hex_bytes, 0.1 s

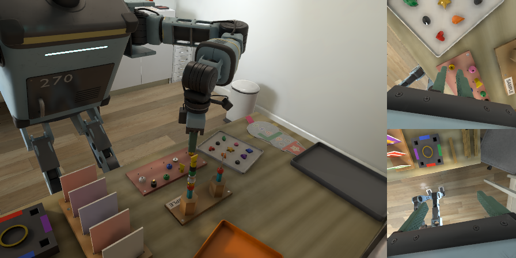R -455 234 370, 0 100 0, -74 0 -67, 110. L 40 462 625, -1 100 0, -1 0 -100, 23. Base. Camera 507, 5 55 84, 100 -9 0

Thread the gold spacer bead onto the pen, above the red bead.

8008008008008008000007FF7FF84E800800800CB3800800800
